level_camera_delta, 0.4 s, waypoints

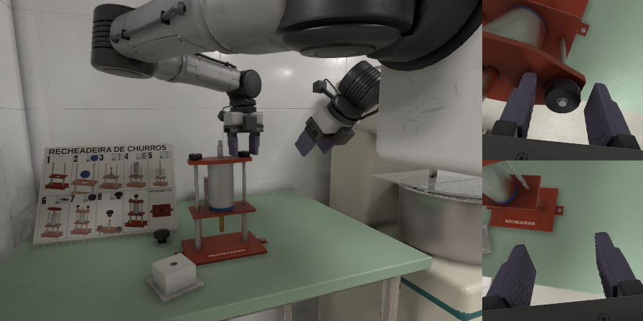R 168 68 646, -39 70 59, 83 0 55, 60. L 6 90 750, 0 100 0, 90 0 43, 50. Base. Camera 1174, 0 15 99, 100 1 0

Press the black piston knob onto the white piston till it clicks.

R501500500 L495447501509505504525 B500500500
